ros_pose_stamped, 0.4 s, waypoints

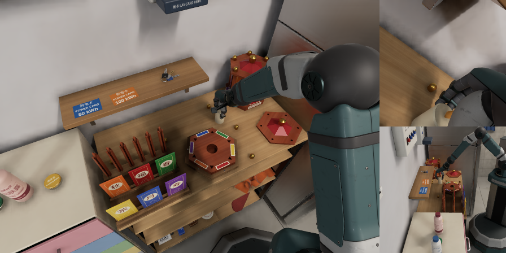R 322 -535 59, 0 0 -100, 42 -91 0, 33, tips 16 22 124, 21 70 125, 4 71 125. Base. Camera 317 54 730, 13 -58 -80, -98 -20 -1
pose: {position: {x: 0.3220, y: -0.5348, z: 0.0592}, orientation: {x: -0.977, y: -0.214, z: 0.001, w: 0.001}}
gripper: {position: 0.0335}
thumb: {thumb_x: 0.0155, thumb_y: 0.0219, thumb_z: 0.1242}
index: {index_x: 0.0215, index_y: 0.0698, index_z: 0.1252}
middle: {middle_x: 0.0041, middle_y: 0.0709, middle_z: 0.1248}
base: {forward: 0.0000, left: 0.0000, turn_left: 0.000}

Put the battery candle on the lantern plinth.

pose: {position: {x: 0.3223, y: -0.5327, z: 0.0661}, orientation: {x: -0.977, y: -0.214, z: 0.000, w: 0.001}}
gripper: {position: 0.0186}
thumb: {thumb_x: 0.0163, thumb_y: 0.0340, thumb_z: 0.1218}
index: {index_x: 0.0204, index_y: 0.0609, index_z: 0.1232}
middle: {middle_x: 0.0041, middle_y: 0.0649, middle_z: 0.1238}
base: {forward: 0.0001, left: 0.0000, turn_left: 0.000}
